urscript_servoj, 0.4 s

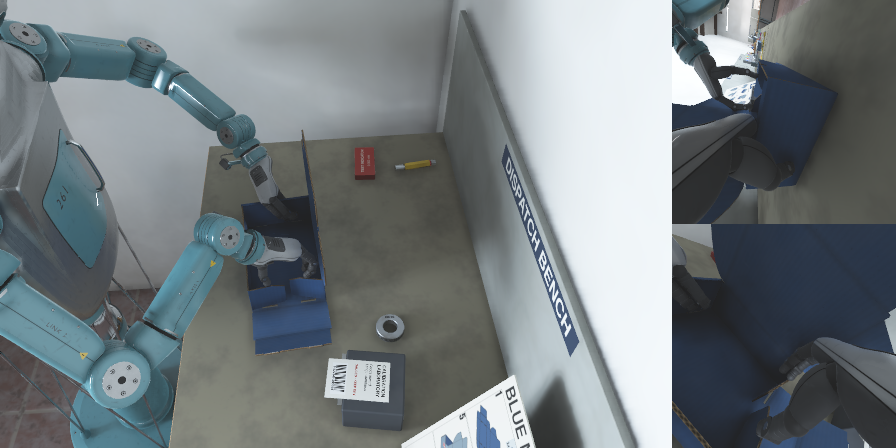R joints 33 22 -46 105 13 -80 41, 489 -101 87, 1 1 -100, 99 15 2, 67, tips 14 4 124, 22 86 125, 4 86 125. L joints 49 42 -76 88 77 -22 -68, 513 124 33, 56 -8 -83, 0 100 -10, 3, tips 16 -47 121, 20 -65 124, 4 -66 124. Torso joints 411. Base. Camera 514 -794 1046, 8 64 -76, 99 -16 -3
servoj([0.5825, 0.3789, -0.7992, 1.8297, 0.2289, -1.3942, 0.7109]) # right
rq_move(77) # right
set_thumb([0.014, 0.004, 0.124]) # right
set_index([0.022, 0.086, 0.125]) # right
set_middle([0.004, 0.086, 0.125]) # right
servoj([0.8616, 0.7261, -1.3234, 1.5368, 1.3510, -0.3770, -1.1802]) # left
rq_move(246) # left
set_thumb([0.016, -0.047, 0.121]) # left
set_index([0.020, -0.065, 0.124]) # left
set_middle([0.004, -0.066, 0.124]) # left
set_torso([0.411])
set_base([0.000, 0.000, 0.0000])

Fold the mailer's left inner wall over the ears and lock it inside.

servoj([0.5848, 0.3807, -0.7942, 1.8436, 0.2419, -1.4183, 0.7092]) # right
rq_move(64) # right
set_thumb([0.016, 0.003, 0.124]) # right
set_index([0.021, 0.086, 0.126]) # right
set_middle([0.004, 0.092, 0.126]) # right
servoj([0.7556, 0.7015, -1.2189, 1.5985, 0.8742, -0.4093, -0.8734]) # left
rq_move(236) # left
set_thumb([0.016, -0.045, 0.121]) # left
set_index([0.020, -0.067, 0.125]) # left
set_middle([0.004, -0.069, 0.125]) # left
set_base([0.000, 0.000, -0.0002])
